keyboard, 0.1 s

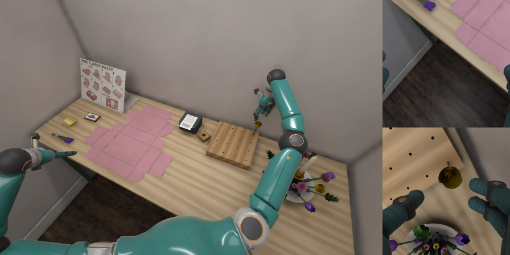R 359 678 648, 0 100 -1, 81 0 59, 50, tips 0 -34 146, 12 33 147, -12 33 147. L -570 597 368, -33 77 55, 94 23 23, 126, tips 0 75 145, 12 -74 147, -12 -74 147. Base. Camera 898, -1 76 64, 100 2 0

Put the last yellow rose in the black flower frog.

R> f5 x15 thumb 0 8 -2 index 0 -6 -1 middle 0 -6 -1
